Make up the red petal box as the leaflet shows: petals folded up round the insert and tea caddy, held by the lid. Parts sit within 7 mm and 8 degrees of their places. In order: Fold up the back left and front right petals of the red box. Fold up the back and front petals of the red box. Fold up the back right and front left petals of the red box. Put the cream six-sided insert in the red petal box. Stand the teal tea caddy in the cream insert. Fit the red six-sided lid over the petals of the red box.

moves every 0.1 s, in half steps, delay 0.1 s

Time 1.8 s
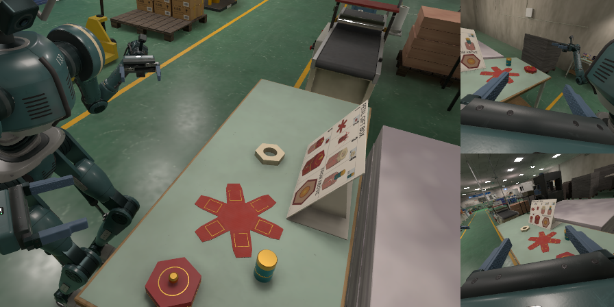C540 R439617347584507554554501416110e357672345 L434627492526507404404499473110e370679535

hold
B501501499
B502504497
B504508494
B506512492
B509516489
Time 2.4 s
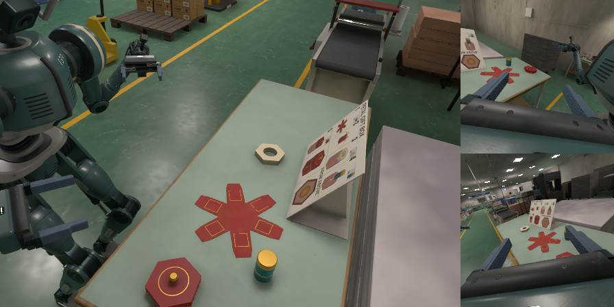C540 R440617347584507554554501416110e357672346 L435627493526507404403499474110e372679536

B511520486
B513524483
B514527481
B516529479
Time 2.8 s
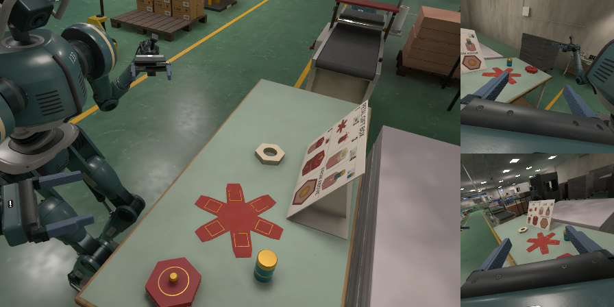C540 R442617350586507550550501414110e359672353 L443627496522507403402499478110e382679542

B517531477
B519534476
B520536475
B521537474
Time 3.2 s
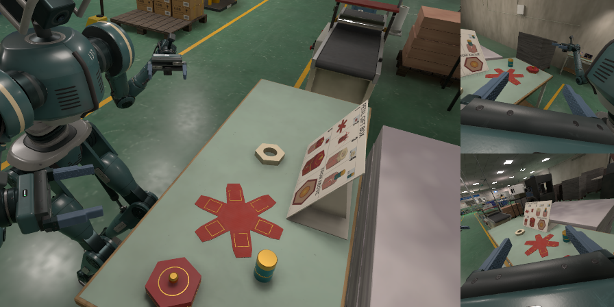C540 R446617355589507544544501410110e364672363 L457627501515507401401499485110e398679550

B521538472
B521539472
B521539472
B522539472
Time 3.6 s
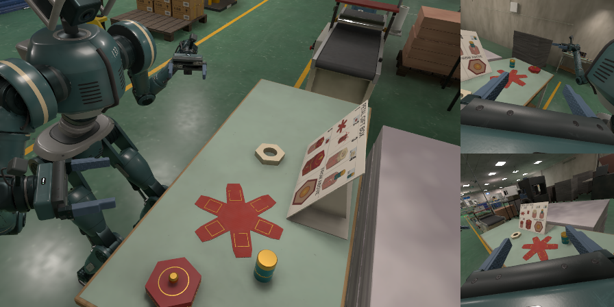C540 R451617360592507538538501407110e370672375 L472627505508507401400499492110e420679559

B521538473
B521537474
B520535475
B518533476
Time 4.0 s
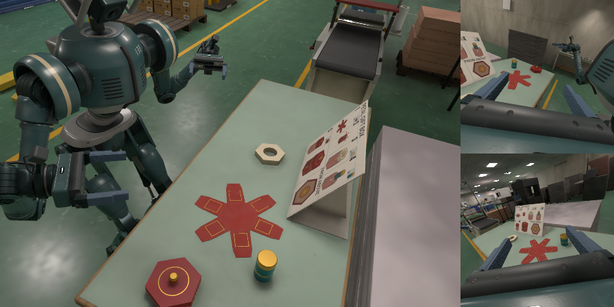C540 R457617366595507530530501405110e377672387 L489628508500507400400499500110e441679567

B517531477
B515529479
B514526482
B512522485
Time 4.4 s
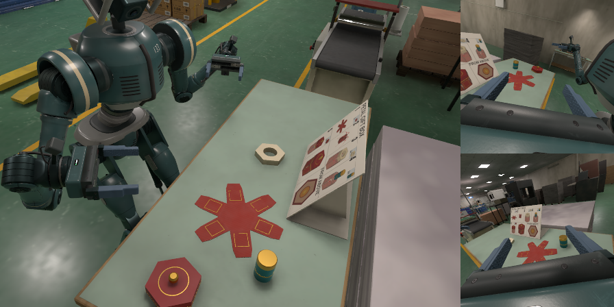C540 R462617371597507523523501403110e384672397 L506627510493507401400499507110e460679571

B510518487
B508515489
B506511492
B504507495
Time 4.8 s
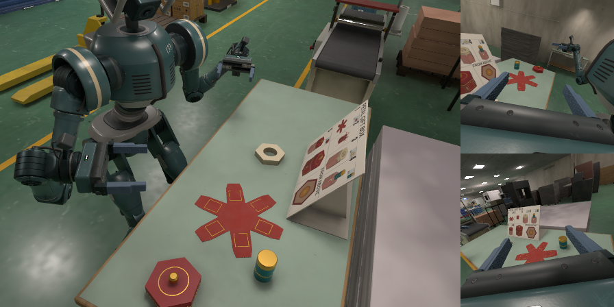C540 R466617373598507519519501402110e388672402 L515628510489507401401499511110e472679574

hold
hold
hold
R509512498495496507460 L522490489503506497460
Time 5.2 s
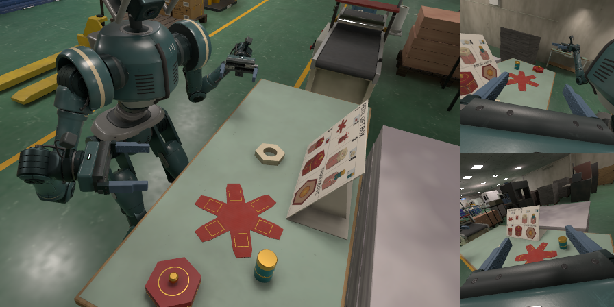C540 R466617374598507518518501402110e389672403 L517627510488507401401499512110e474679574

R519526497491490513460 L547480475508514493460
R526534496489488518460 L569470464509522489460
R526538496489488520460 L578464459511524488460
R527546498487488522460 L582462458511524488460
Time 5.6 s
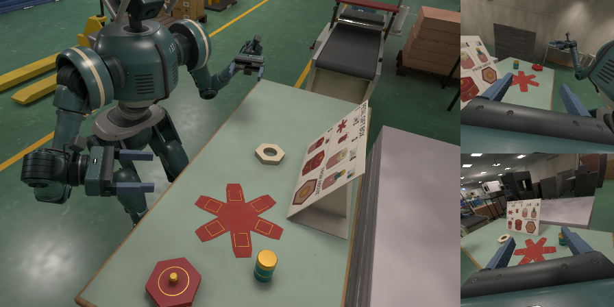C540 R470622373596516523524497403089e389670400 L525624506479512403402503522090e492674577

R528556499487490522460 L584464456511524488460
R530564501487494519460 L583470452512524487460
R531572502489498518460 L582476448512522487460
R531576508490502516460e502514514 L577494439512518487460e588430455
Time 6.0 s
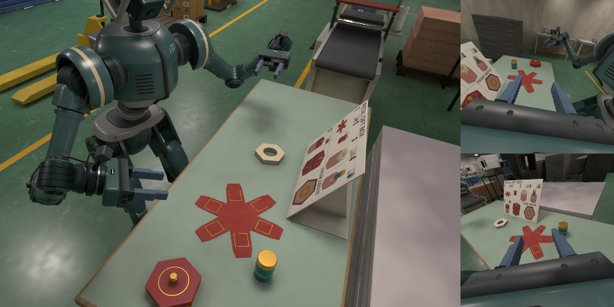C540 R476633373590533527531492405053e388667397 L543617496463523410409508540054e520657578

R529576509492506515460e503518521 L570514428512514487460e571454436
R528574510492508512465e498520525 L555536420512508487464e550478430
R526576509491508511500e497520527 L541552416512502487500
R525576510492508509500 L529566417511496488500
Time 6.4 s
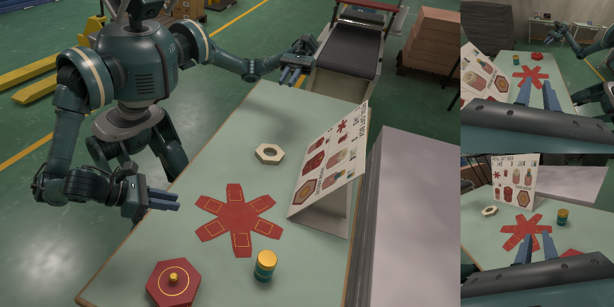C540 R482649375587544522529490405017e388670401 L557619482456535417415512551018e536646566

R526574512495510510500 L520574419511492491500
R525574513495510510500 L508582421509490492500
R523574512492510509500 L503582424506490492500
R522574510492510509500e505520530 L497586426506488492500
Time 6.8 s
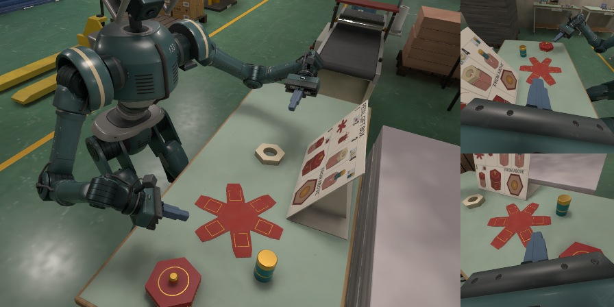C540 R487663377585550515525487404000e388674406 L562632468461543419414514549000e538648557

R522566510494508508500e509518529 L495586430506486492500
R518552508497506505500 L494586431506486492500
R512536505498506504500 L495584433505486493500
R505518503 L495586433505486493500
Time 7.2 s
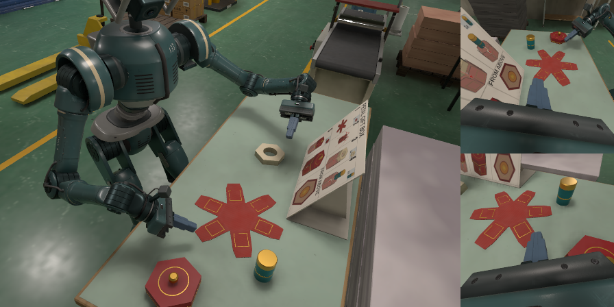C540 R492678379583556507519484403000e389678412 L561652451472550418411518541000e535655551

R501506502 L495584433506486492500
L493584434508486493500e479530457
L493582437506486495500
L495568449503488495500
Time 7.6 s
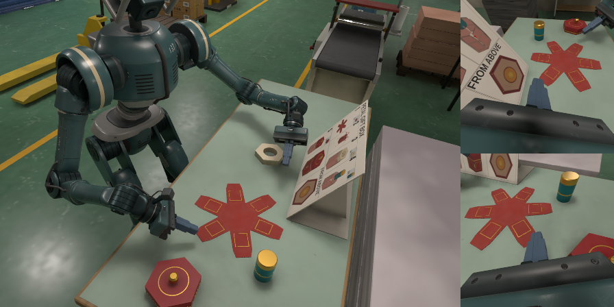C540 R493681379582557506518484403000e389678413 L560670436483555418408521533000e531661543

R500500500498500501500 L497548463503492495500
L499524480
hold
hold
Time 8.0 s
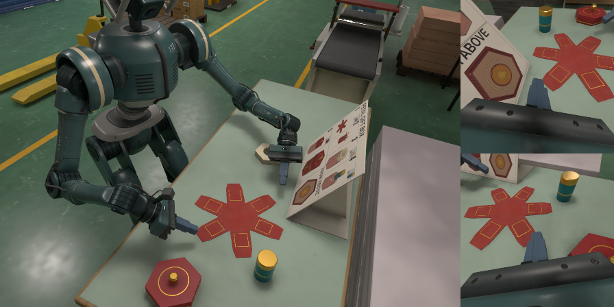C540 R493681379582557505518484403000e389678413 L559681428489557418407523528000e529664537

hold
hold
R503522503502500499500 L492522494501504502500
R502544506 L484546488501506502500
R502552509 L481554484500508503500
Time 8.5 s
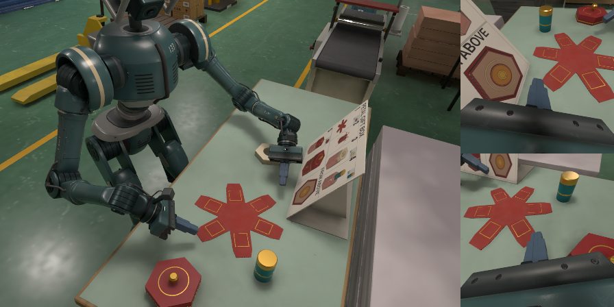C540 R493682379582557505518484403000e389678414 L558682428488557419407523529000e528664537

R502542506 L484546488500508503500
R504532505 L488532492
R507520505 L490520495
R509508508 L490510495
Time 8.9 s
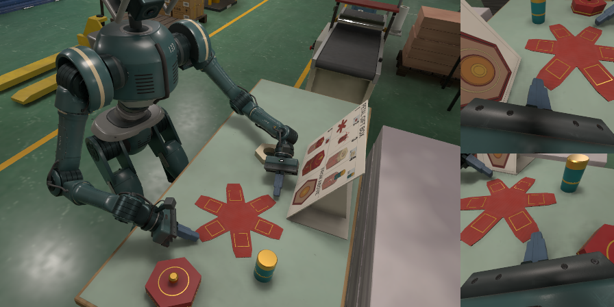C540 R494691381582556506518484403000e388680417 L555692425483557420408521534000e526667534

R512504511501498502500 L488504492
R515504511 L487504488
R513502509e514508507 L488502489
R512492508 L486492493
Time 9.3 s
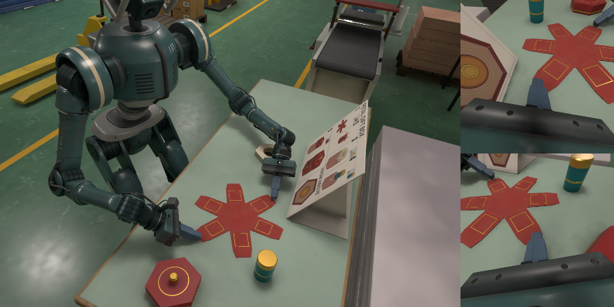C540 R495692382582557506518484403000e389680417 L553692424484557419408521533000e525667533

R512482508502496499500 L482480500500500503500
R514472507498488501500 L465470517504496505500
R517470507497480505500 L446472536508490506500e488510545
R521472509497474508500 L433478548509486508500
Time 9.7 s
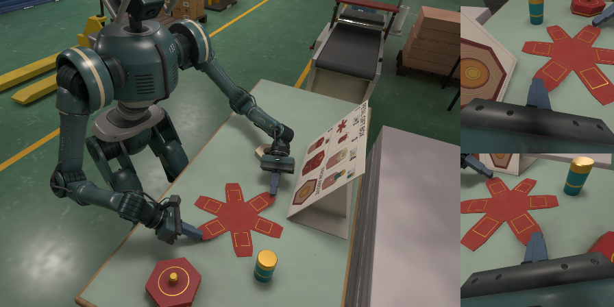C540 R496689382581558508521483404000e391680415 L551689426486559420407520531000e526667537

R523478512497472508500 L425482551511484509500
R526482517495470507500 L421482550511482509500
R527482522495468507500 L419484547508480509500
R528484529497466508500 L416484541509480511500
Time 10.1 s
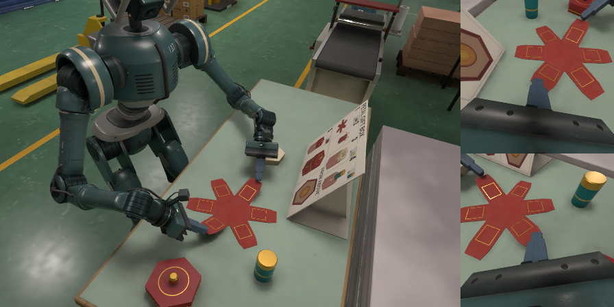C540 R500684383575564519540481410000e397675406 L538684438493565424403515521000e522669549

R526482536495468510500 L418482534512480511500e469522511
R526476546492474515500 L425476514516486510500
R524468556489480520500 L438468493523492509500
R521470561488490526500e558480487 L458468467528502508500
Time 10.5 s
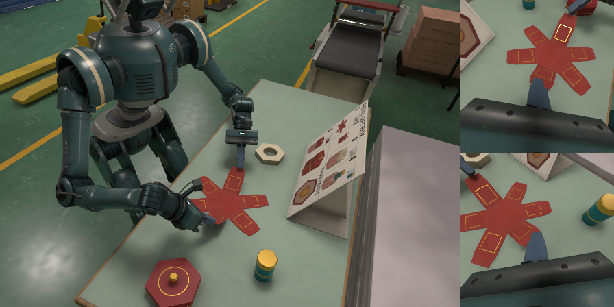C540 R505678388565570530558479421000e406670399 L522679446500571429401508508000e517673552

R517476562487500527500 L474472449528508505500
R515484563488504526500 L480480440530512504500
R514492559490506525500 L481488442528510502500
R511500549 L485498449517506501500
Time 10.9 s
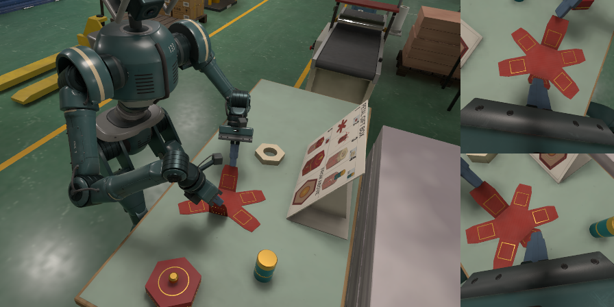C540 R508671400551583523564482425000e418665396 L516672437496583445401503512000e524668529

R507504539498502507500 L489504462
R504504523 L493506480
hold
hold
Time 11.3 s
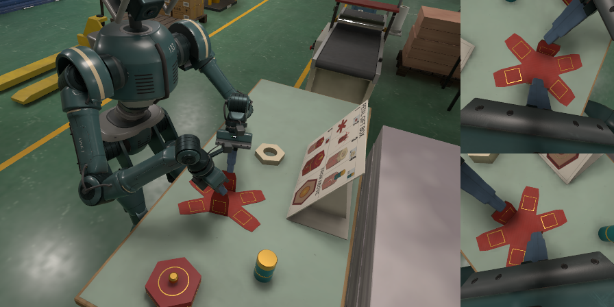C540 R510671408545587520563484424000e423665397 L514671429495587451401502515000e525665518

hold
R496506490 L497506497
R494508481 L498506494
R494508478 L498508494
